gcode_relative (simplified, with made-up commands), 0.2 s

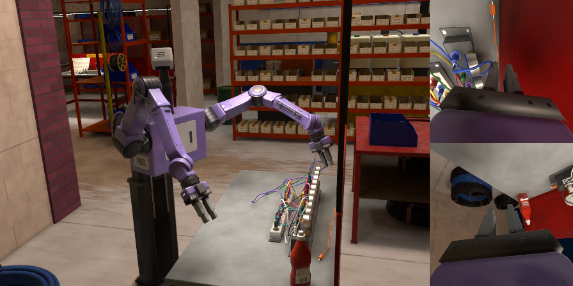R 574 -291 187, 68 -6 -73, 9 100 0, 27. L 606 484 165, 42 5 -91, 88 24 42, 16. Base. Camera 1528 -1254 859, -66 70 -29, 73 68 -5

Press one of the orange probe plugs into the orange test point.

T2 G91 G1 X-1.1 Y35.2 Z-25.1 A1.3 B0.6 C-1.4 S16.2
